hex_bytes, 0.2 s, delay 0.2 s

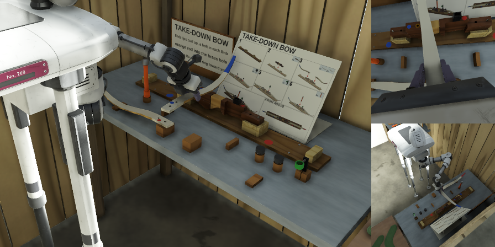R 35 723 1363, 31 83 47, 83 0 -56, 37. Base. Camera 1682, 1 53 85, 100 -1 0

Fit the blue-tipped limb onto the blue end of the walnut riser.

9A6717944A1380550CC1A800800800
